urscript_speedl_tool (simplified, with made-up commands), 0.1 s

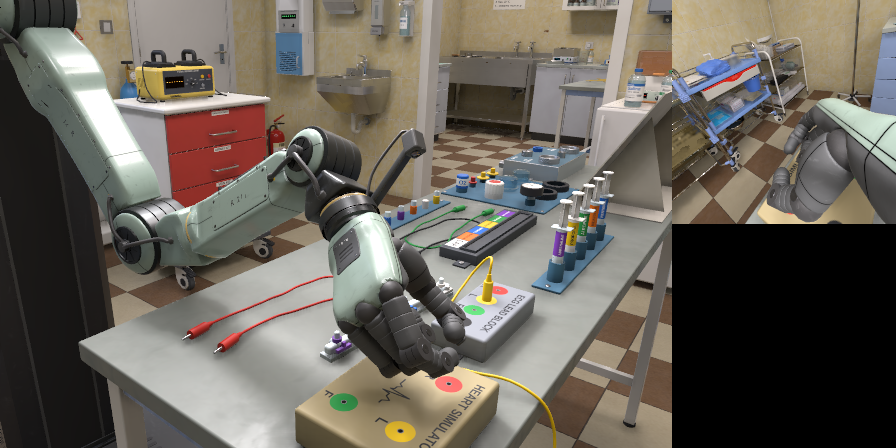R 115 283 440, 70 67 -25, -35 1 -94, 11, tips 22 35 129, 23 78 130, 8 52 88, -13 48 80. Base. Camera 375, 0 33 94, 100 -1 0

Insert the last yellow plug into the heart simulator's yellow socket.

speedl(in_tool([0.036, -0.140, 0.077, -0.11, -0.76, 0.17]), a=5)
rq_move(228)
set_thumb([0.000, 0.000, 0.000])
set_index([0.000, 0.000, 0.000])
set_middle([0.000, 0.000, 0.000])
set_ring([0.000, 0.000, 0.000])
set_base([0.000, 0.000, 0.00])
